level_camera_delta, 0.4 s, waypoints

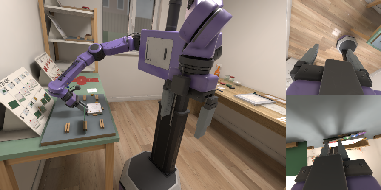R -323 479 838, 68 69 25, -35 0 94, 30. L 114 182 305, 0 100 0, -62 0 78, 94. Base. Camera 1294, 4 38 92, 99 -10 0

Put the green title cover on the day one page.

R495465497488493505506 L500500500 B500500500
